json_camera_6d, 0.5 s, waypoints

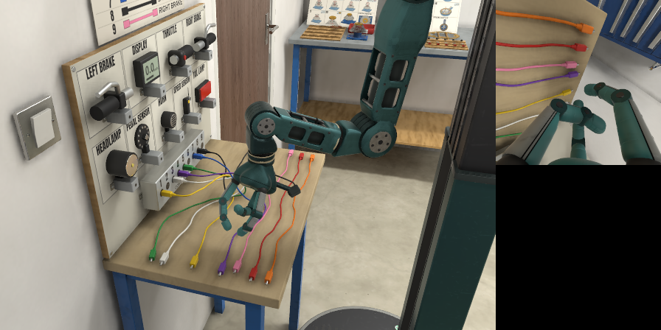R -23 137 973, -36 93 -9, -41 -25 -88, 29, tips 0 29 107, 17 10 152, -17 10 153. Base. Camera 1511, 0 -87 -50
{"arm": {"position": [-0.023, 0.137, 0.973], "rotation": [0.838, 0.274, -0.472, -0.413, -0.247, -0.877], "gripper": 0.029, "thumb": [0.000, 0.029, 0.107], "index": [0.017, 0.010, 0.152], "middle": [-0.017, 0.010, 0.153]}, "base": [0.000, 0.000, 0.000]}

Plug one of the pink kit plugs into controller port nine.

{"arm": {"position": [-0.020, 0.191, 0.981], "rotation": [0.956, 0.145, -0.254, -0.224, -0.195, -0.955], "gripper": 0.029, "thumb": [0.000, 0.029, 0.107], "index": [0.018, 0.011, 0.151], "middle": [-0.017, 0.010, 0.152]}, "base": [0.000, 0.000, 0.000]}
